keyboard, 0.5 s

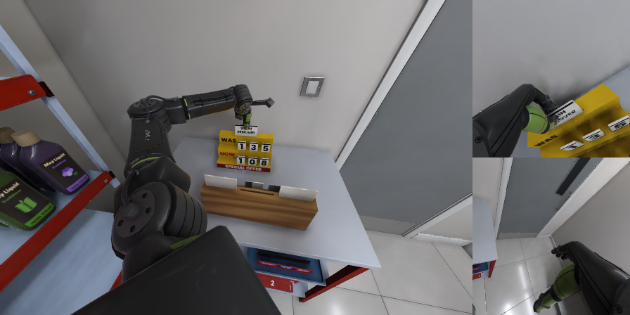R 447 79 -66, 0 100 0, 84 0 55, 96, tips 15 -12 123, 21 106 124, 4 106 125, -13 107 122, -28 104 102. L 47 386 666, 2 100 10, -10 10 -99, 0, tips 15 -39 124, 24 -53 126, 6 -54 125, -10 -43 56, -22 -42 51. Base. Head 57 41. Camera 579, 0 66 75, 100 0 0

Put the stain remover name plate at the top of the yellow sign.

L> f10 thumb -2 10 3 index 2 -6 2 middle 0 -4 2
